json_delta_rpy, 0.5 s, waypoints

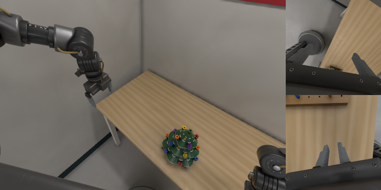R 256 -458 104, -11 -32 -94, -95 31 1, 25. L 501 299 338, 0 0 -100, 94 -34 0, 110. Base. Camera 128 14 813, 66 13 -74, 19 -98 0

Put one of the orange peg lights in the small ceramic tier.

{"right": {"position": {"x": -58.1, "y": -134.2, "z": -28.1}, "rotation": {"roll": -0.1, "pitch": -0.5, "yaw": -13.4}}, "left": {"position": {"x": -0.1, "y": 1.0, "z": -0.1}}, "base": {"forward": 0.1, "left": 0.0, "turn_left": 0.0}}
